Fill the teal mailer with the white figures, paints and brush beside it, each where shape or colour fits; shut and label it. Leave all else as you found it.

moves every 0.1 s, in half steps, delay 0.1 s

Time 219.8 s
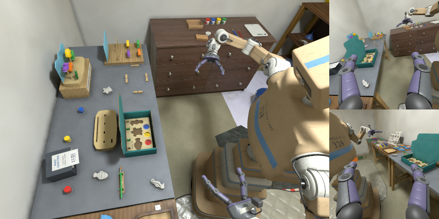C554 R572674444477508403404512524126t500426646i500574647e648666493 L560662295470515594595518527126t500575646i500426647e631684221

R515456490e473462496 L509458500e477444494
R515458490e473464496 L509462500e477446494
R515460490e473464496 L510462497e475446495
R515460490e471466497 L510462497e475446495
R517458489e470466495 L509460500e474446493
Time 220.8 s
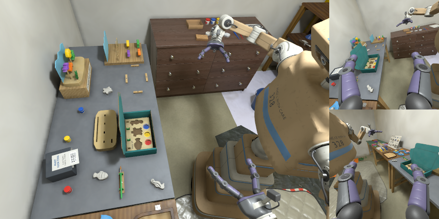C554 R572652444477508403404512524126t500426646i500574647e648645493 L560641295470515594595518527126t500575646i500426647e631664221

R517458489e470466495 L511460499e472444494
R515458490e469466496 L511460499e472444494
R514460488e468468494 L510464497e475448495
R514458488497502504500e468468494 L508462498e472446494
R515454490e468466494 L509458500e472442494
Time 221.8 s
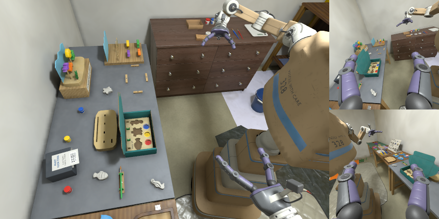C554 R572632444477508403404512524126t500426646i500574647e647625492 L560621296470515594595518527126t500575646i500426647e631643222

R514480488e465482493 L511484499e473464496
Re465498493
hold
hold
hold
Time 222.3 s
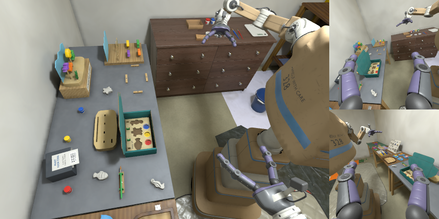C554 R572630444477508403404512524126t500426646i500574647e647622492 L560618296470515594595518527126t500575646i500426647e631640222

hold
B502500498
B506501493
B511501487
R511498487 B517501481
R509500478 B522502477
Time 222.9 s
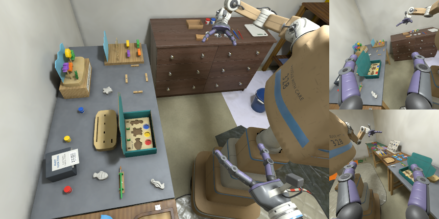C554 R572629447475508403404511526126t500426646i500574647e647622492 L557617299472515595595519525126t500575646i500426647e627639223

B528503471
R497486459 L487514471 B531503467
R492474462 B532503465
R499478476501500506500 L488508490 B534502462
R502506499499498498500 L491500518497498499500 B538502458
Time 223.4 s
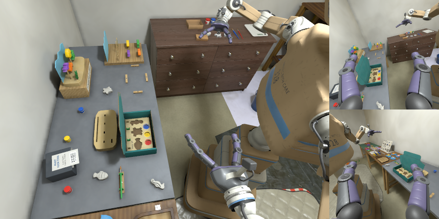C554 R569628453463508407408510537126t500426646i500574647e644625492 L538618307484513598597518514126t500575646i500426647e596638227

R498518519 L491498531 B542501454
R501512524 B545501450
R502504517499502498500 L506496508 B547501448
R502498508 B547502448
R502498499 B547502448
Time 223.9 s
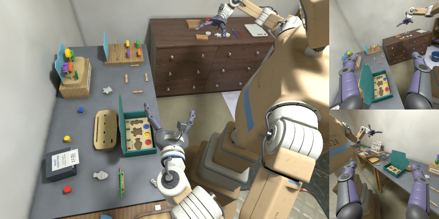C554 R564630470448508415416511553126t500426646i500574647e645621495 L507618333500515599598518497126t500575646i500426647e549637242

B547502448
B548502447
B545502450
B544502451
B543504451
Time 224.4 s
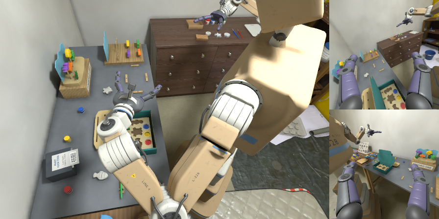C554 R562630489432508427428512568126t500426646i500574647e648620497 L480619364519515597596518478126t500575646i500426647e506637266

L524494481501500502500 B540504454
B536503459
R504496478 L505496493 B532502464
R487502496 B529501469
R484504508 B526501473
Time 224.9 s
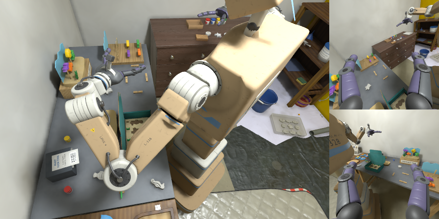C554 R568629500421508439440511579126t500426646i500574647e652621495 L467618390535515593591519463126t500575646i500426647e473638292

R494500510 B522501477
R504496500 B517501482
B511501488
B506500493
hold
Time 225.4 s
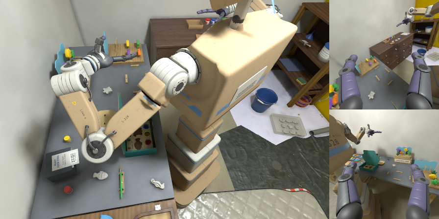C554 R568630509417508445446512584126t500426646i500574647e651620497 L458619409542515589588518456126t500575646i500426647e458637308

hold
hold
R491520491505500493500t500503500i500497500e502500499 L484514490496494500500t500497500i500504500
R481544485510500488500t500512500i500488500 L465534484489488501500t500488500i500512500
R471564479515502481500 L448550477485480501500t500488500i500512500
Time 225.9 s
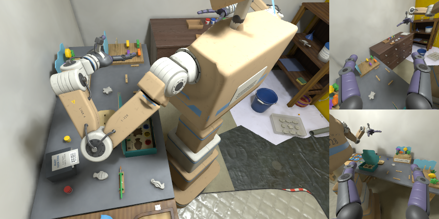C554 R567632509417510446447512584126t500426646i500573647e651620497 L456620409541516590588518457126t500574646i500427647e457637308

R466580477521504476500t500510500i500489500 L436562472482474500500t500489500i500511500
R464590478527510470500t500507499i500490499 L430570469480472501500t500493500i500511500
R467588483531520468500t500506500i500489500 L429572467480470501500t500494500i500511500
R472578494532534470500t500506500i500489500 L430574464482468500500t500495500i500511500
R481562503529546474500t500506500i500488500 L432572463484468499500t500495500i500511500
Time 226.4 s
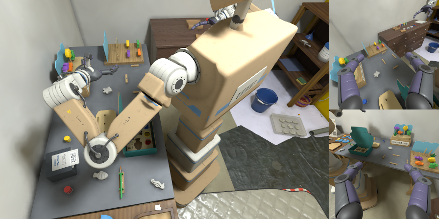C554 R558655505419540457455505589097t500442646i500555647e652627494 L438638402520531593596512475096t500558646i500445647e462637303

R490552512524560476500t500507500i500488500 L433576462484466499500t500493500i500511500
R501542520515566481500t500507500i500489500 L435574461483466498500t500492500i500511500
R508550520505572484500t500508500i500495500 L436578459482464496500t500492500i500511500
R513562516497574486500t500508500i500496500 L438578458482464496500t500492500i500510500
R517578507491568487500t500508500 L443578455482464496500t500492500i500505500
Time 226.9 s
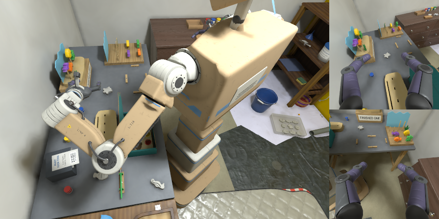C554 R555671509421561509506494600072t500452646i500540647e660635482 L419659392493544589600508504071t500548646i500460647e468640300

R521592498488564486500t500497500 L446578451484464495500t500492500i500505500
R523600488486560485500t500505500i500486498 L448580448483462493500t500490500
R524596481486554485500i500499500 L452580446481460489500t500497499i500508498
R519580481489542488500t500509499i500491498 L456578446480460488500t500488498i500521495
R516564483490530489500t500502500i500506501 L458580445481460485500t500496499i500504499
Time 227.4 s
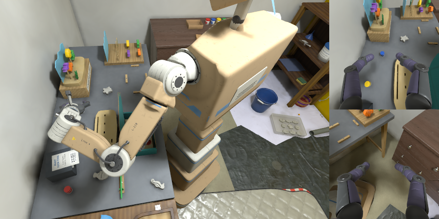C554 R561695510444572541559500581056t500459646i500532646e655654465 L404682378469559575593504535050t500536646i500469647e472645300

R512536489495518494500 L462582443479458481500t500498500i500494501
R505510497 L464580444478458480500
Ri500503500 L465578449477456478500
L466574452477456478500
R502498499 L471560461481460481500i500499500
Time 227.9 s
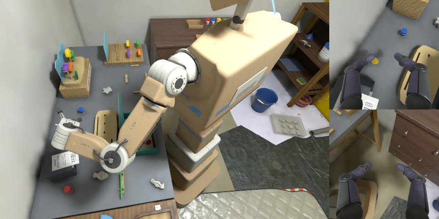C554 R563704508454577545570500571060t500461646i500537647e651660456 L392705362458578547574499567047t500532646i500469646e470647305

L481544472486470485500
L489522483492482493500
L497504495495492498500
hold
L503496501
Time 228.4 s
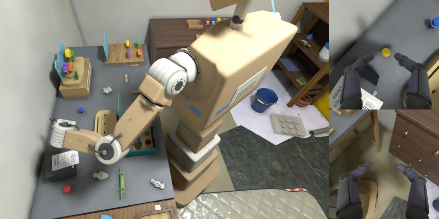C554 R563704507454577545570500571060t500461646i500538647e651660456 L387716355459587528557500583048t500533646i500468646e465648311

hold
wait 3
R504498500 L504494500
R504496500 L504492500
R504496500
hold
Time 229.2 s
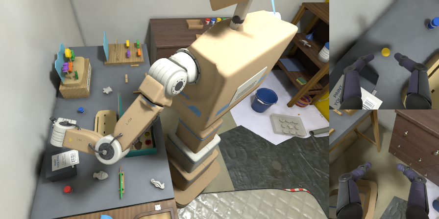C554 R563704508454576545570500571060t500461646i500538647e652660456 L387716355459587528556500583048t500533646i500468646e465648311

hold
L502510504
L500526509
L497534511
L497536511
L496534509
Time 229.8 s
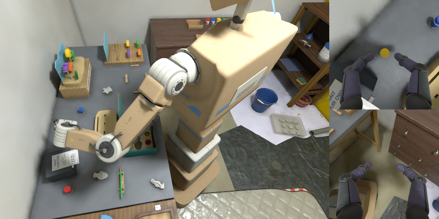C554 R563704508454577545570500571060t500461646i500538647e652659456 L387721356459587528557500583048t500533646i500468646e465650314

L494528505503500501500
L496522505
L497516504500500500500
hold
L502500499
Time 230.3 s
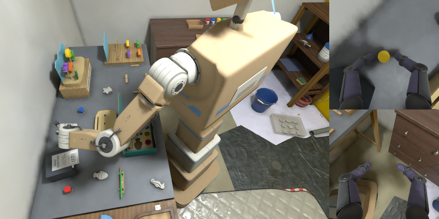C554 R563704508454577545570500571060t500461646i500538647e652659456 L385729358459587529557499582048t500533646i500468646e463652319

hold
Lt500496500i500505500
hold
Lt500496500
Lt500496500i500505500
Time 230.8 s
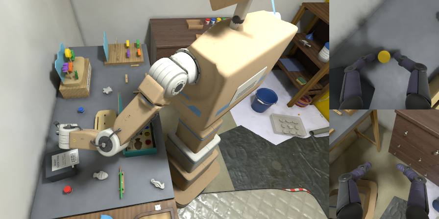C554 R563704508454577545570500571060t500461646i500538647e652659456 L385730358459587529557499582043t500530646i500471646e463652319

Lt500496500i500504500
Lt500496500i500504500
Lt500496500i500504500
L503496501t500496500i500504500
Lt500496500i500504500
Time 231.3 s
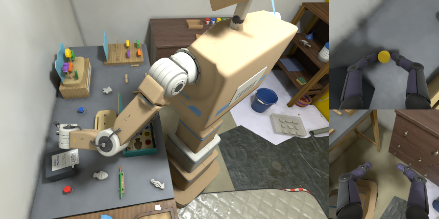C554 R563704508454577545570500571060t500461646i500538647e652659456 L385730358459587529557499582030t500524646i500477646e463652319

Lt500496500i500504500
Lt500496500i500504500
L502496499t500496500i500504500
Lt500498500i500504499
Lt500494498i500510497
Lt500490496i500516494
hold
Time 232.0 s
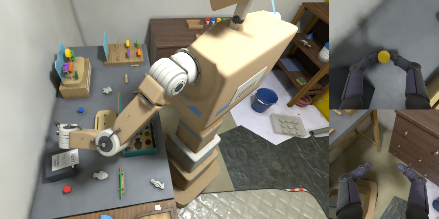C554 R563704508454577545570500571060t500461646i500538647e652659456 L385730358459587529557499582022t500520646i500481647e463652319

Lt500489496i500517494
hold
hold
L502480504
L498462510
L493448526
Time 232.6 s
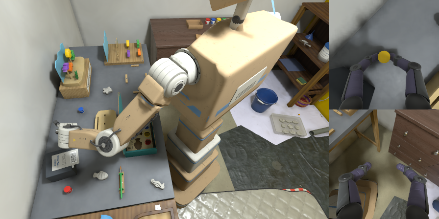C554 R563704508454577545570500571060t500461646i500538647e652659456 L385727359459587529557499582020t500519646i500482646e463652319

L488444542500498500500e481488512
L482442561500496500500e473488530
L479444574500496500500
L477446582500496500500
L476448580500496500500
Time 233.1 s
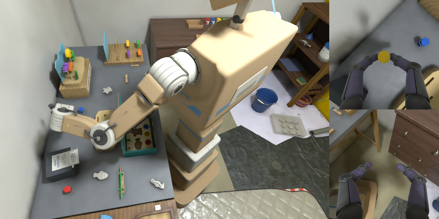C554 R563704508454577545570500571060t500461646i500538647e652659456 L380713374458587527554500584020t500519646i500482646e458649325

L477448577500496500500
L478450572500496500500
L482458561500496500500
L487468545
L495480525
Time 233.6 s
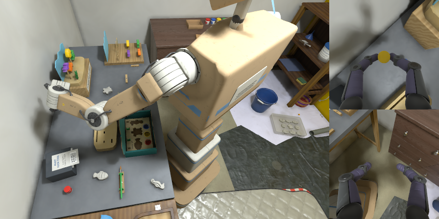C554 R563704508454577545570500571060t500461646i500538647e652659456 L373702393458587526551500586020t500519646i500482646e450646341

hold
hold
hold
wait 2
L504498498
hold
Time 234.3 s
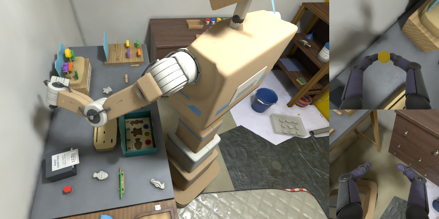C554 R563704508454577545570500571060t500461646i500538647e652659456 L373701395457587526551500586020t500519646i500482646e449644344

L502498499
hold
hold
hold
B498500507
B495501521
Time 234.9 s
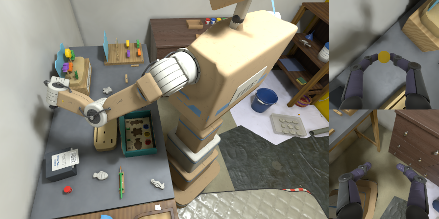C554 R563704508454577545570500571060t500461646i500538647e652659456 L373701395457587526551500586020t500519646i500482646e449645344

B491502535
B487502548
B484502558
B482502567
B481502571
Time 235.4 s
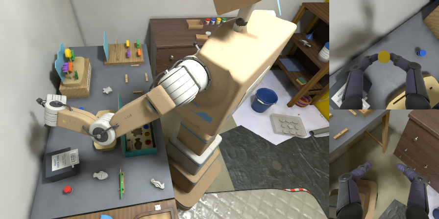C554 R549704502448577538559500581060t500461646i500538647e645659463 L377701363454587519538500592020t500519646i500482646e460645323

B481502574
B482502570
B483502565
B485502557
B487502548
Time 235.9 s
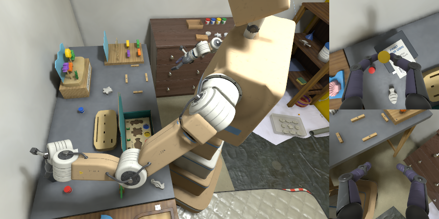C554 R526704486440577523536500593060t500461646i500538647e628659474 L396701307451587507513499599020t500519646i500482646e487645291

B491502534
L503496501500498500500 B495501520
hold
hold
hold
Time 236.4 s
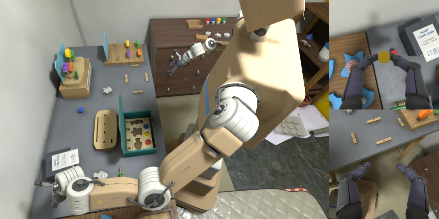C554 R518704478438577517526500597060t500461646i500538647e620659477 L408701286450587501501499600020t500519646i500482646e500645280

hold
hold
hold
hold
L526504507501500502500
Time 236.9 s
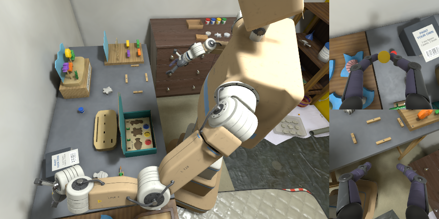C554 R518704478438577517526500597060t500461646i500538647e621659477 L408701286450587501501499600020t500519646i500482646e500645280

L552514514505498504500
L576522521505498506500
L590528526506498508500e594562494
L601532529506496508500e610568509
L606532531508496507500e618560516
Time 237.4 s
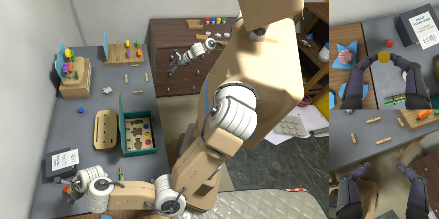C554 R518704478438577517526500597060t500461646i500538647e621659477 L422706290447585503500496600020t500519646i500482646e515655277

L601526536507496505500
L599518544505496504500
L595508554503496501500
L593500562502496499500
L588494567503496496500
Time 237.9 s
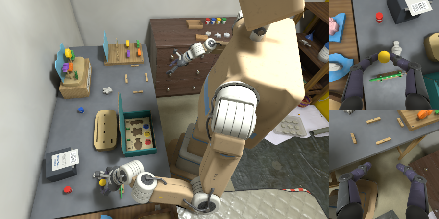C554 R518704478438576517526500597060t500461646i500538647e621659477 L450712301443582505496491600020t500519646i500482646e545666280

L583492565500496496500e560496498
L565492556e535486473
L550494549501498497500e502476447
L539494545502498499500e463466432
L536496544502498499500
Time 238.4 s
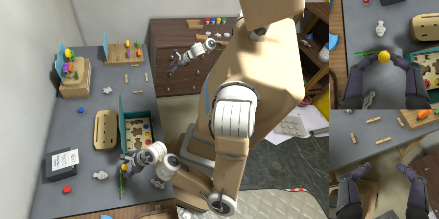C554 R518704478438576516526500597060t500461646i500538647e621659477 L469710317445583504493491599020t500519646i500482646e557664277

L529498539
L523498527
L521498532e381462487
L522498525499498498500e370454501
L520498517e381452514
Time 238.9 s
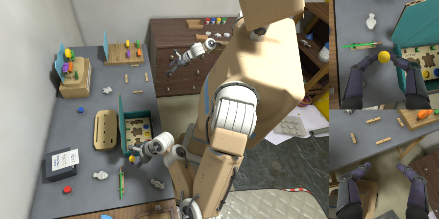C554 R518704478438577517526500597060t500461646i500538647e621659477 L475710327445583505493490599020t500519646i500482646e530653264

L521498519499498498500e399456527
L521498519499498498500e416464534
L521496519e435472536
L525496532499500498500e433480557
L533496551496498497500e413482610
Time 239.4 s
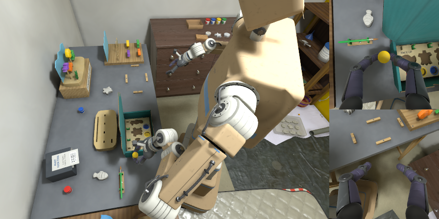C554 R518704478438577517526500597060t500461646i500538647e621659477 L479710331445584502490491599020t500519646i500482646e504641271

L534494561e408480662
L529494570495498498500e438488672
L528500585493496499500e490524624
L531508599494494496500e530556579
L520512591495494494500e548568550
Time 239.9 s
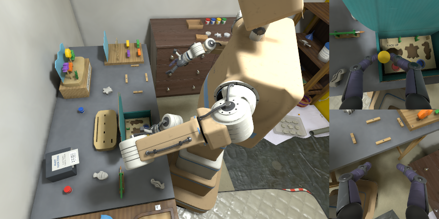C554 R518704479438577516526500597060t500461646i500538647e621659477 L485710348446584498488494599020t500519646i500482646e487639305

L510514576497494495500e548558541
L503514563497496495500e543546541
L502510548498498496500
L503506537501498497500
L501504524
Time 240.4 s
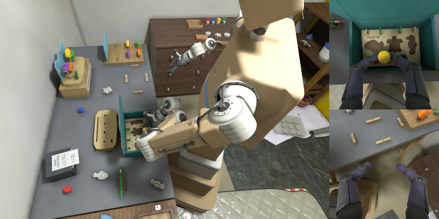C554 R518704479438577516526500597060t500461646i500538647e621659477 L488714368450586491483500598020t500519646i500482646e499652318

L502502513500500500500
L501500506500500500500
L502498504
hold
hold
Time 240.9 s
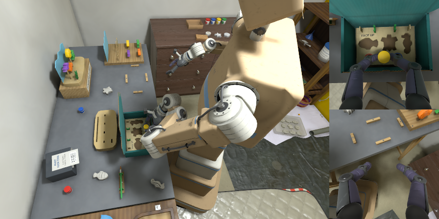C554 R518704479438577516526500597060t500461646i500538647e621659477 L488715372451587491482500598020t500519646i500482646e502655321

L501498497
hold
hold
L501498493
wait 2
L501500497
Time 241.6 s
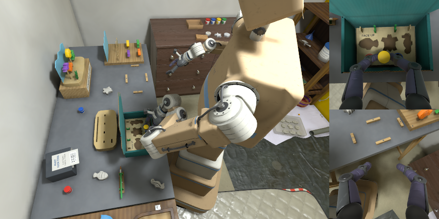C554 R518704479438577516526500597060t500461646i500538647e621659477 L488715372451587491482500598020t500519646i500482646e501654320

L504514495
L508528494
L508538494
L506540495
L503532496
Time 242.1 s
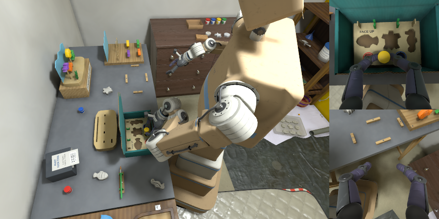C554 R518704479438577516526500597060t500461646i500538647e621659477 L489722371451587491482500598020t500519646i500482646e506658319

L501524497
L501516497
L503512496t500492497i500512496
Lt500497499i500504499
Lt500501500i500499500
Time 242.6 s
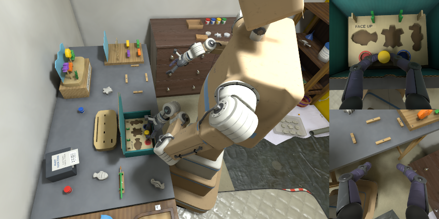C554 R518704479438577516526500597060t500461646i500538647e621659477 L489728371451587491482500598020t500519646i500482646e514663318

Lt500503500i500497500
Lt500505500i500495500
Lt500504500
Li500496500
Li500497500
